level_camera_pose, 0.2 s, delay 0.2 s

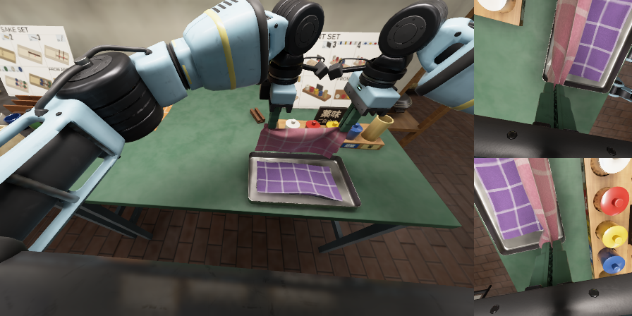R 292 283 330, 1 100 0, 7 0 100, 2. L 97 284 344, 0 100 -1, -7 -1 -100, 2. Base. Head 4 52. Camera 459, 0 79 61, 100 0 0
R573571333501600500507500600002 L524571336500600499493499400002 B500500500 E500500

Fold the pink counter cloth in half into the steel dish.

R573576331501600501509499600003 L524576336500600499491499400003
